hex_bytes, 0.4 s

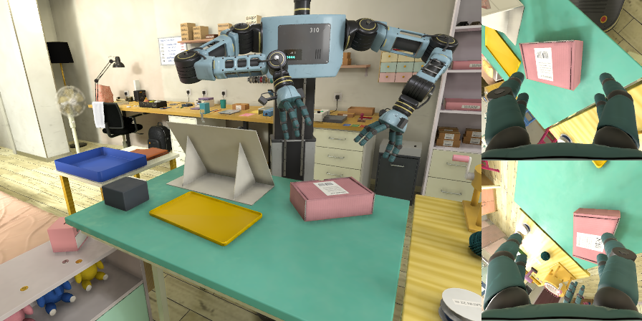R 166 204 893, 22 87 -45, -8 47 88, 112, tips 18 -66 131, 19 66 131, -19 66 131, -19 -66 131. L 439 290 946, -50 87 -1, 86 50 10, 110, tips 18 64 132, 19 -63 132, -19 -63 132, -19 63 132. Base. Camera 493, -1 32 95, 100 3 0

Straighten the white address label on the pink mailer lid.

8007FE8028008008000008008008008008008008008008008008008007FE81E7E980080080000380080C7FC80080080080080080080080C7FD800800800
